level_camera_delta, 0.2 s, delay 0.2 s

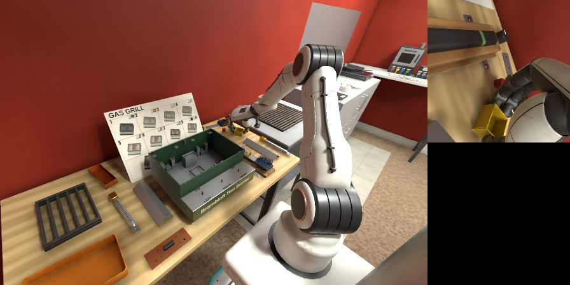R 195 589 1006, 17 91 39, -92 0 39, 42, tips 21 34 176, 34 97 178, 9 98 178, -14 58 85, -30 57 77. Base. Camera 1401, 4 57 82, 100 -7 0

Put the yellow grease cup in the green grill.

R499488500500500500485t501522495i499489498m499489496r500501495l499502495 B500500500
